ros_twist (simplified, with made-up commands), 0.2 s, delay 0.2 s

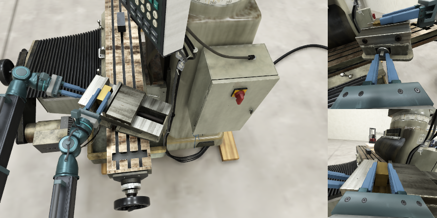R 870 437 103, 95 30 -4, 31 -95 1, 32. L 843 537 31, 51 -79 -35, -86 -50 -11, 18. Camera 584 -29 898, 41 27 -87, 61 -79 5

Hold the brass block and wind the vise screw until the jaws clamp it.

right_twist: {linear: {x: 0.000, y: 0.000, z: 0.000}, angular: {x: 0.00, y: 0.00, z: 0.00}}
right_gripper: {position: 0.000}
left_twist: {linear: {x: 0.001, y: 0.004, z: -0.001}, angular: {x: 0.94, y: -1.46, z: -0.64}}
left_gripper: {position: 0.000}
